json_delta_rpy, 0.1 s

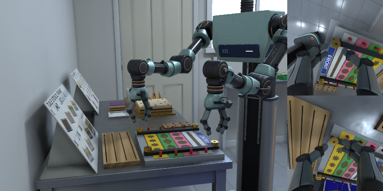R 661 -168 101, 0 0 -100, -99 15 0, 35, tips 0 -27 145, 12 26 146, -12 25 146. L 570 171 100, 0 0 -100, 96 -29 0, 35, tips 0 26 146, 12 -26 147, -12 -25 147. Base. Camera 1436 765 450, -64 -74 -20, -75 66 -3

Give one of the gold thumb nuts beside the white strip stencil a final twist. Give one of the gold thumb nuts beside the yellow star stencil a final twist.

{"right": {"position": {"x": 2.2, "y": 0.9, "z": -10.1}, "thumb": {"thumb_x": 0.0, "thumb_y": 1.0, "thumb_z": 0.1}}, "left": {"position": {"x": 3.0, "y": 0.9, "z": -10.0}, "grip": 0.26, "thumb": {"thumb_x": 0.0, "thumb_y": -1.0, "thumb_z": -0.1}, "index": {"index_x": 0.0, "index_y": 2.1, "index_z": 0.1}, "middle": {"middle_x": 0.0, "middle_y": 1.0, "middle_z": -0.5}}}
